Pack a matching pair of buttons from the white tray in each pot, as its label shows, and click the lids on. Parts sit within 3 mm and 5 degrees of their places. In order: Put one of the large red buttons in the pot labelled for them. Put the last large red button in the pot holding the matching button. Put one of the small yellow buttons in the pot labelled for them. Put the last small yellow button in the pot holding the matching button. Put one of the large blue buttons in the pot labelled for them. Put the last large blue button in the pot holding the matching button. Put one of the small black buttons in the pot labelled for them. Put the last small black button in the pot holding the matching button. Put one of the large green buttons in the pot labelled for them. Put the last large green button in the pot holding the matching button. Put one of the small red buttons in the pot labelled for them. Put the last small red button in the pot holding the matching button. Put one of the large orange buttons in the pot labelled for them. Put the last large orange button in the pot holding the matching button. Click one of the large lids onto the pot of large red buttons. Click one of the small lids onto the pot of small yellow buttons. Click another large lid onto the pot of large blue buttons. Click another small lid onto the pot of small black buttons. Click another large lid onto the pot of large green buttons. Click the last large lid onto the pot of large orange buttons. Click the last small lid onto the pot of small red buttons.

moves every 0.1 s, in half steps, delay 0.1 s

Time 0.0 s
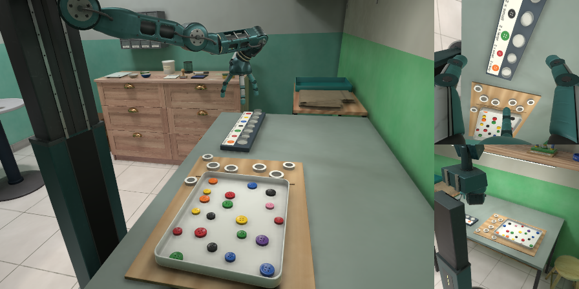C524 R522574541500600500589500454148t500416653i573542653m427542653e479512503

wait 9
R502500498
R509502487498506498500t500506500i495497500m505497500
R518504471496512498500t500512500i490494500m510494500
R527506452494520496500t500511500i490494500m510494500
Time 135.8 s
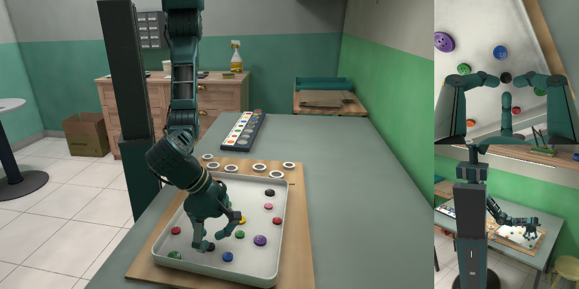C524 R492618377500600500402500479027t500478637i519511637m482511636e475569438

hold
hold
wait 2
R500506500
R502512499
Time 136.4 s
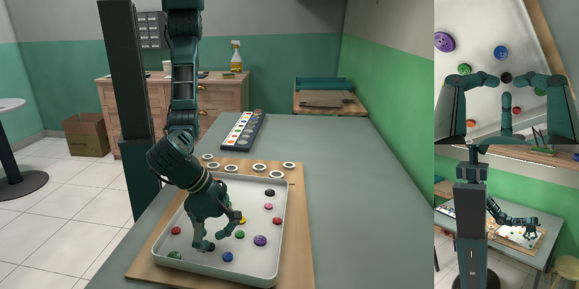C524 R492618377500600500402500480027t500478637i519511637m482511636e475569439

R502520499
R500524500
R500520500
R500512500
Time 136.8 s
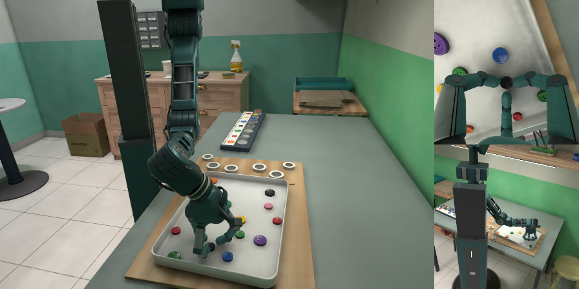C524 R493622377500600500402500480027t500478637i519511637m482511636e475569439

hold
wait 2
Rt500505500i495497500m504498500
hold
Rt500505500m504498500
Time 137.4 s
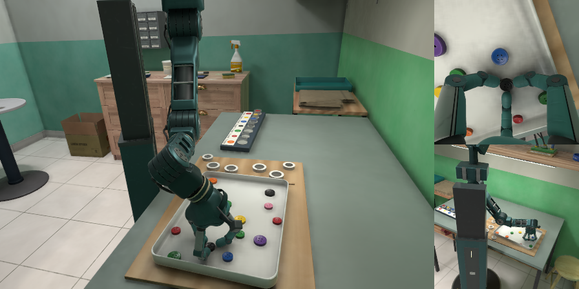C524 R493623377500600500402500480025t500479637i518510637m482510636e475569439

Rt500499500m500500501
Rt500501498i497498497m503498498
Rt500502498i495497496m505497497
Rt500503498
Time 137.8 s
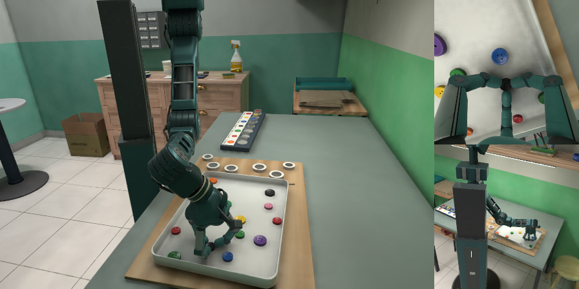C524 R493623377500600500402500480019t500481636i514508637m484509637e475569439

Rt500504498i495497497m505497497
Rt500505498m506496497
Rt500505497i494496496m507496496
Rt500506497i493496496m507496495
Rt500506496i492495495m508495494
R500498500
R500492500
R500482500
R501464502500502500500
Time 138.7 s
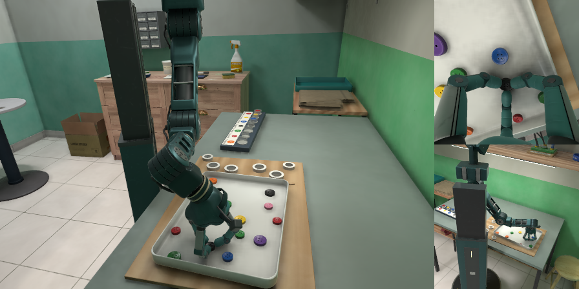C524 R493622377500600500402500480019t500481636i514508637m484509636e475569439

R502442506500506500500
R513438527500512500500
R529452560500520500500
R541472586502520499500
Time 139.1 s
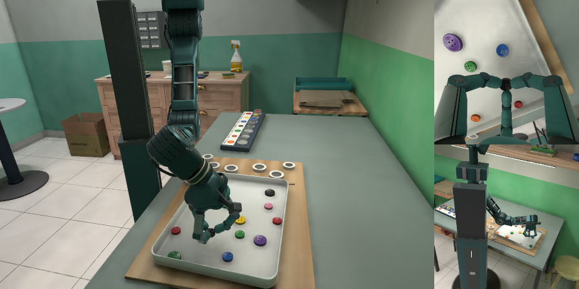C524 R494612379500600499401500484019t500481636i514508637m484509636e475570441

R545488597503514501500
R546498601501510502500
R547502598
R547502596502500499500
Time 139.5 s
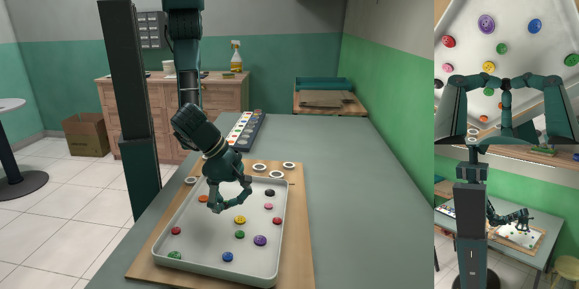C524 R503608399499600499400499496019t500481636i514508637m484509636e479580457

R545500597502496499500
R545500597502492499500
R546500599501488497500
R547500596501486497500
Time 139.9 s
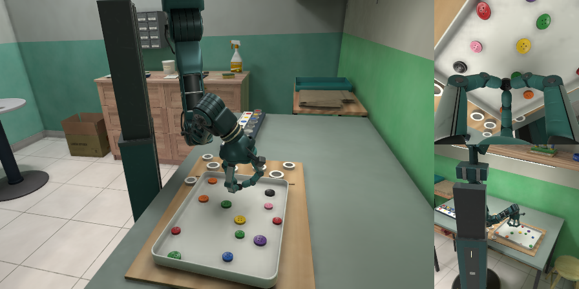C524 R514608423499600500400499492019t500482636i514508637m484509636e481587476

R547502596502484499500
R545502597502482499500
R545500597502480499500
R545500597502478499500
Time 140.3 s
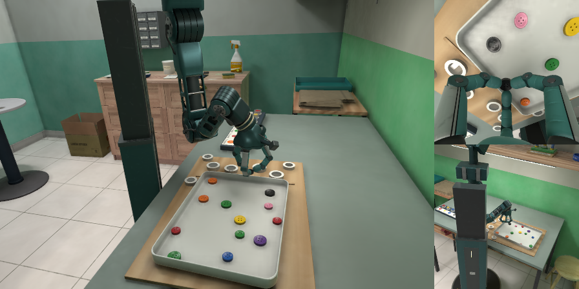C524 R523608441500600500402500482019t500482636i514508637m484509636e479588485

R545500597502478499500
R545500597500480500500
R546500599502480499500
R540500601501482497500
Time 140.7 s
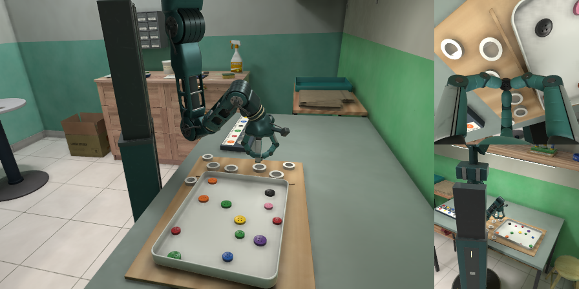C524 R533608463499600499406499466019t500482636i514508637m484509636e477589492

R532500603501482497500
R522500604502482499500
R514500607502480499500
R506500607502478499500
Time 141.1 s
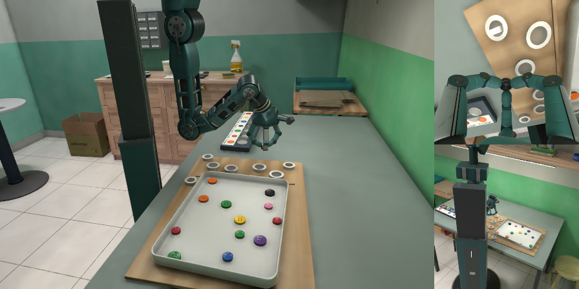C524 R540608485499600499412499453019t500482636i514508637m484509636e474589494

R500500607502478499500
R496500608502478499500
R496500608502478499500
R496500608502478499500
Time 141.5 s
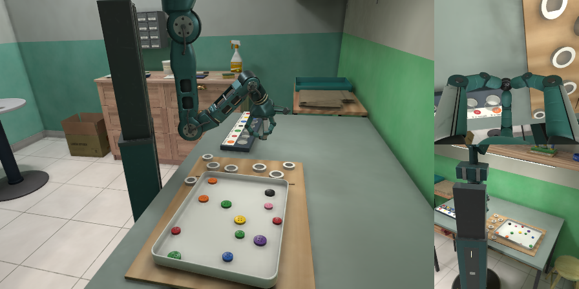C524 R540608509500600499420499439019t500482636i514508637m484509636e473589494

R496500608502478499500
R496500608502478499500
R496500608502478499500
R496500608503478501500
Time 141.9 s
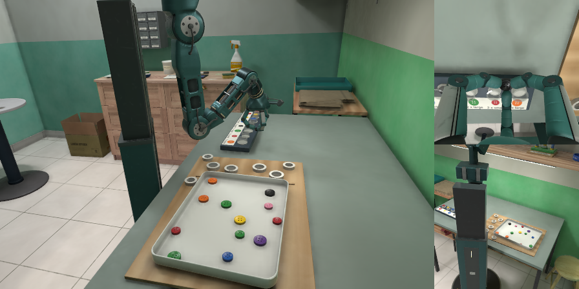C524 R539608532500600499432500427019t500482636i514508637m484509636e479589496

R496500608503478501500
R495500604502480499500
R496500600502480499500t500507496i492494494m508495495
R496502587502480499500
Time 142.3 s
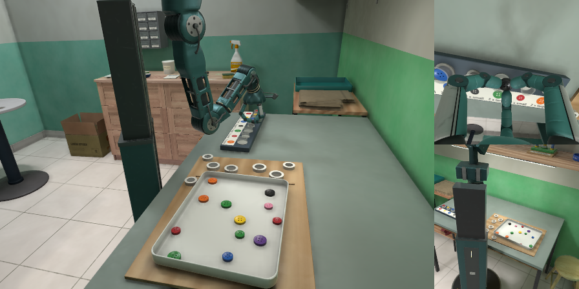C524 R538608555500600499444500417019t500482636i514508637m484509636e487587505

R497504570502486499500
R498508547500492500500
R500510527502496499500
R500508513
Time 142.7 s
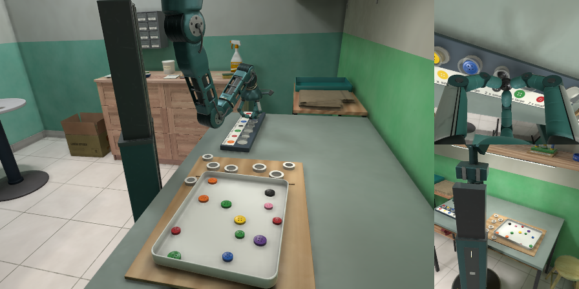C524 R537609571500600499454499411019t500482636i514508637m484509636e491585513

hold
R500500500
hold
hold
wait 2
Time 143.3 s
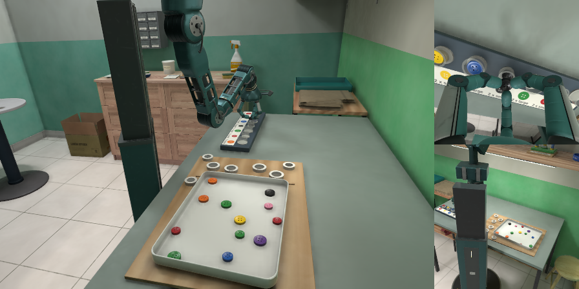C524 R537610573500600500454500411019t500482636i514508637m484509636e491585513

hold
R499506498
R499514498
R500520500
R500520500
R499516498
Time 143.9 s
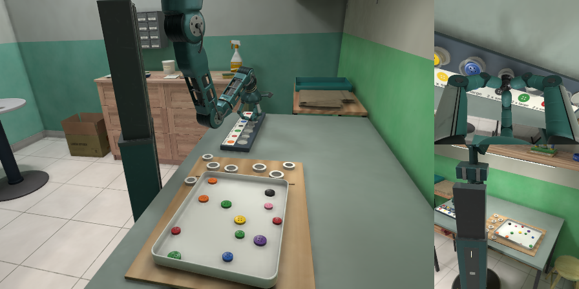C524 R537613573500600500454500411019t500482636i514508637m484509636e490585512

R500510500
hold
R500502500
hold
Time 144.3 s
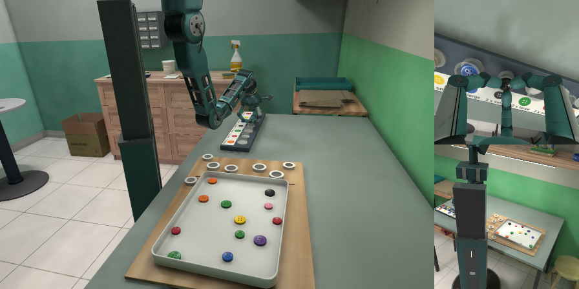C524 R537615573500600500454500411019t500482636i514508637m484509636e489586511

hold
Rt500506496i494496496m506496496
Rt500502499i498498499m502499499
Rt500499500i501500500m499500500
Rt500498500i501501500m499501500
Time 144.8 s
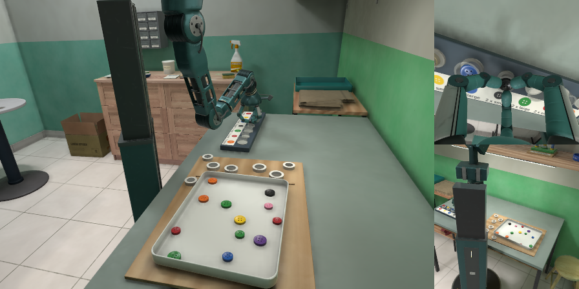C524 R537616572500600500454500411019t500482636i514508637m484509637e489586511

Rt500497500i502501500m498501500
Rt500495500i506504500m495503500
Rt500495500i507504500m495503500
hold
